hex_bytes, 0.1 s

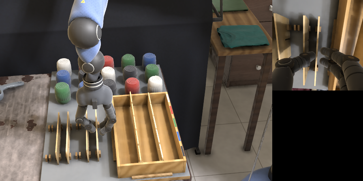R -134 892 952, 0 100 1, 99 0 11, 11, tips 0 -17 177, 15 16 178, -15 16 178. Camera 972, 0 61 79, 100 1 0

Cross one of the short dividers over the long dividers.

7FE800800800800800FF18008008008007EC801800800800
